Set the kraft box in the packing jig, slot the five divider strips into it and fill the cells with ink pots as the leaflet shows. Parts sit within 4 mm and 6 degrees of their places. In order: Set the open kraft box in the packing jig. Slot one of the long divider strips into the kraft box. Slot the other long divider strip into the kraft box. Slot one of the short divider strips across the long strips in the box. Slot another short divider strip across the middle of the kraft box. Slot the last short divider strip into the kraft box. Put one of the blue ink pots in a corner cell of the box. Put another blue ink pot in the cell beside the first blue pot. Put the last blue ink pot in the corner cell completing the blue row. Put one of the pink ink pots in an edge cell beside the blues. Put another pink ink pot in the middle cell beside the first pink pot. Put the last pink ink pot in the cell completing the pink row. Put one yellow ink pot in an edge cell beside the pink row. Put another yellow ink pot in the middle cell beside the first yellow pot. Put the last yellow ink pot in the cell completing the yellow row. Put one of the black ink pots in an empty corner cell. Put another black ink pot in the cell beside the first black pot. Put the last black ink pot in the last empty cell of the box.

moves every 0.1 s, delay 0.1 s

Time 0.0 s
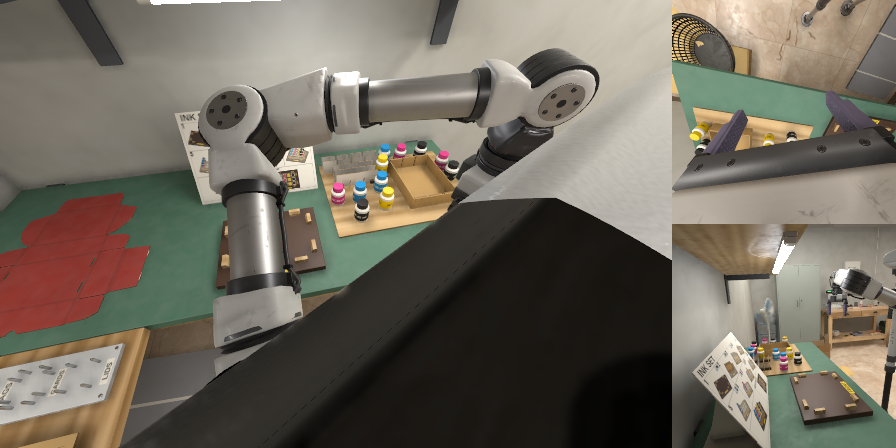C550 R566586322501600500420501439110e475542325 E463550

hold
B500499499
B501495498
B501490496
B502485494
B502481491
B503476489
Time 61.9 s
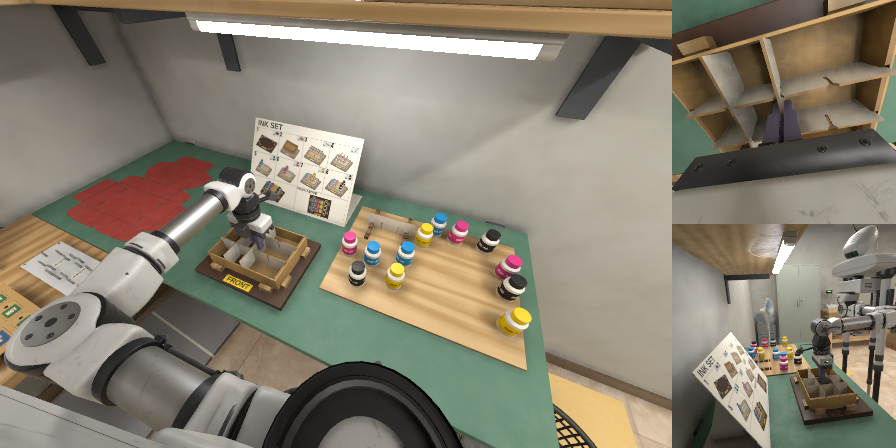C546 R448643364499600500591500459003e425580276 E514546

hold
R500500499500500500515
hold
R500500500
hold
hold
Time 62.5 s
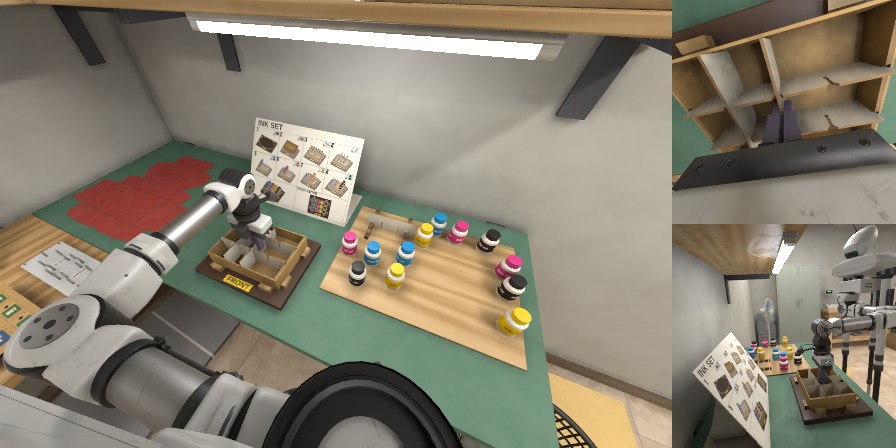C546 R448643364500600500591501459005e425580276 E514546

hold
hold
hold
R500488500
R502475501
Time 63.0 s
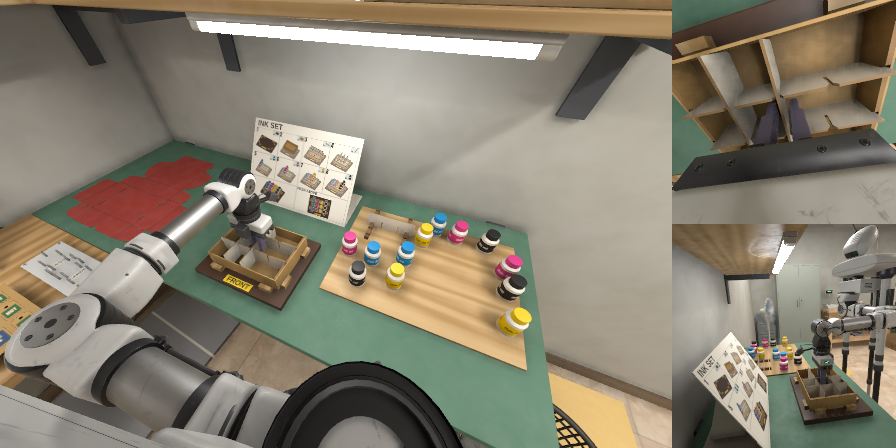C546 R448643364500600500591501459018e425580276 E514546

R515470504500503500500
R529473508500507500500e506490515
R537482510500512500500
R538493511499515500500
R539498511500518500500
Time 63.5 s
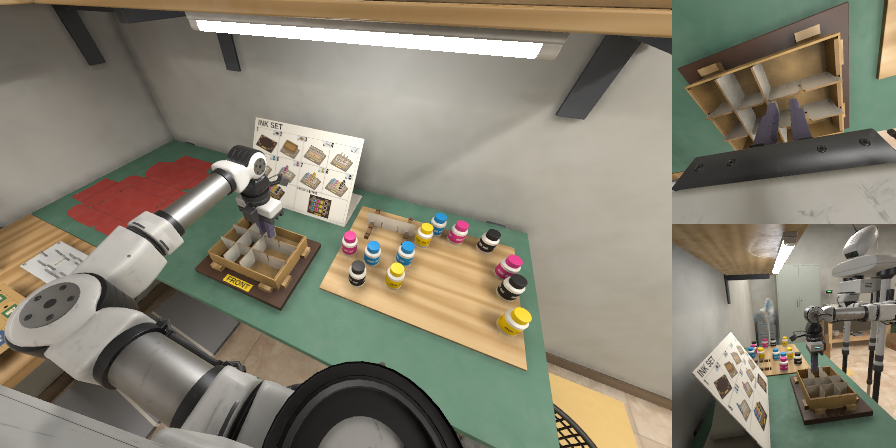C546 R459630367499600500587501450018e427574281 E514546

R539500510500518499500
R538501510500518499500
R537501511500518500500
R537501511500519500500
R538501510500519500500
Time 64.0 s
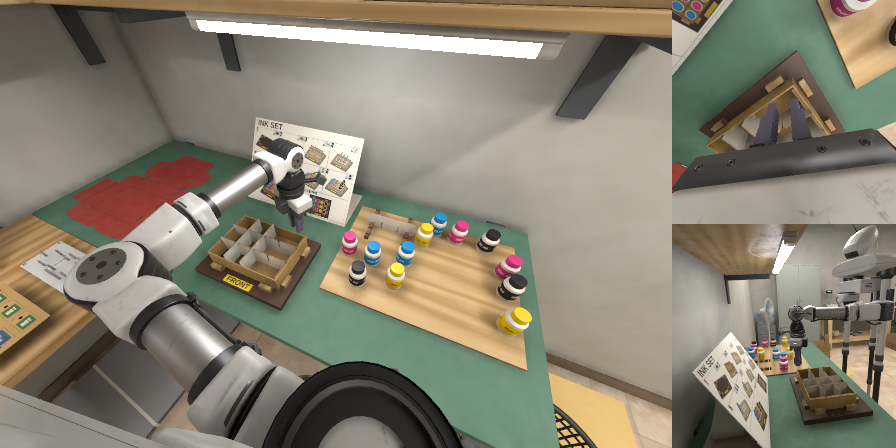C546 R480630372500600500565500424018e434574294 E514546

R538501510500518500500
R538501511500518500500
R537501511500518499500
R537501510500518499500
R538501510500518500500
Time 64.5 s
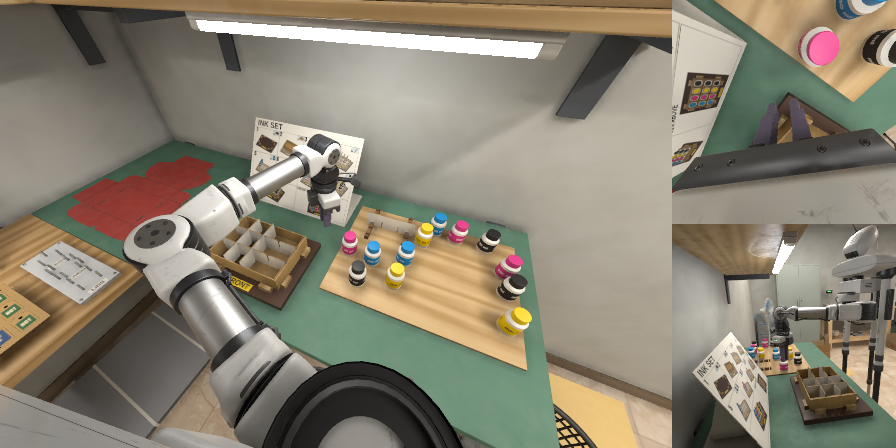C546 R500630378500600500536500407018e443574307 E514546

R538501510500518500500
R537501510500518500500
R537501510500518500500
R538501511500518500500
R538501511500518500500
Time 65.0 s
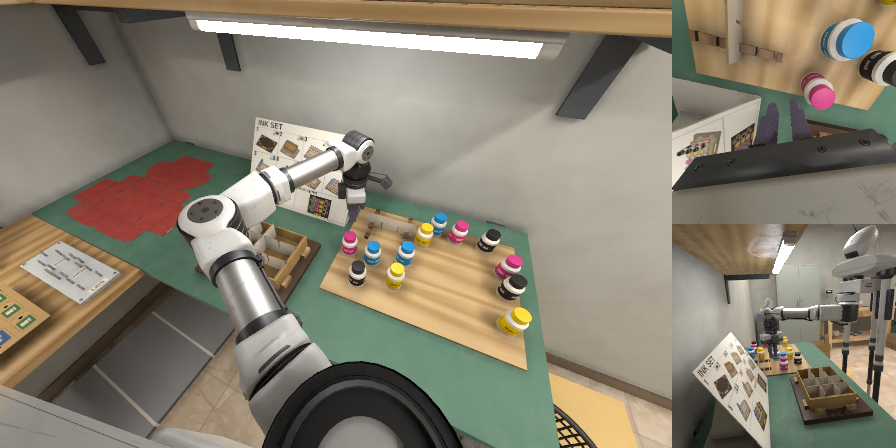C546 R521631383500600500502500400018e457574319 E514546

R537501510500518499500
R538501510500518499500
R540502511500517500500
R541505512500515500500
R534509509501509500500
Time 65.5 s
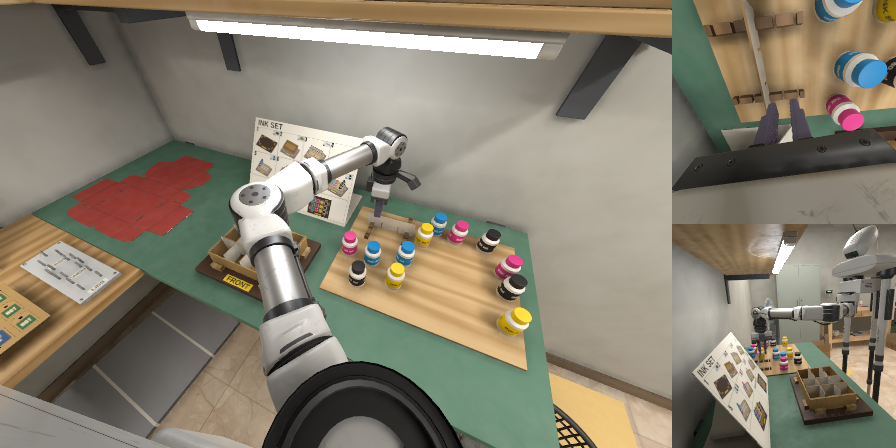C546 R540631389500600500472500404018e474574329 E514546

R523510506501504500500
R511507503
hold
hold
hold
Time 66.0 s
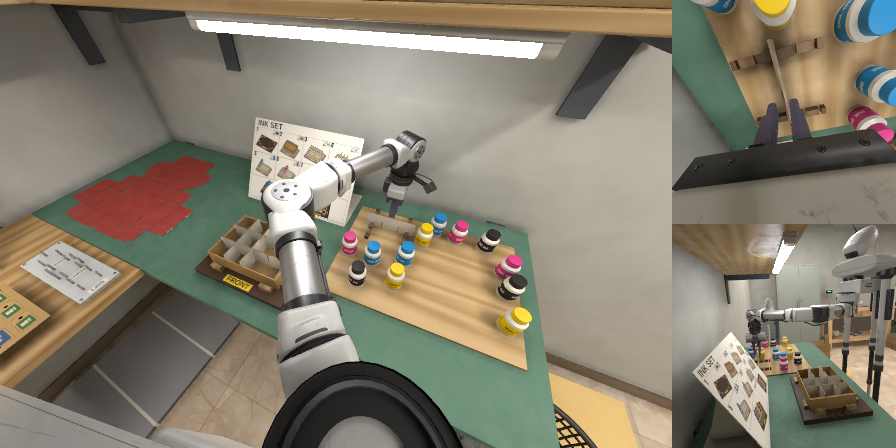C546 R552635392500600500460500408018e484576333 E514546

hold
R500508501
R501517501
R501521500
R500519500e499514499
R500518500
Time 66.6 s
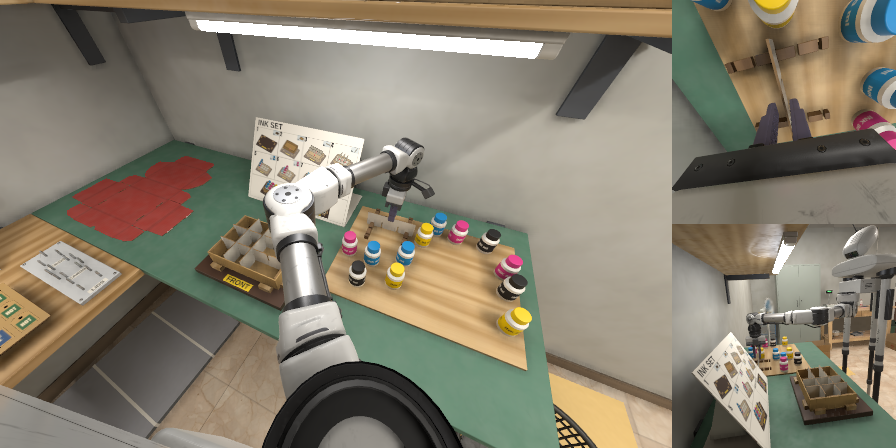C546 R553641392500600500460500408018e484579333 E514546

R500516500
R500510500
hold
hold
R500500500500500500483
hold
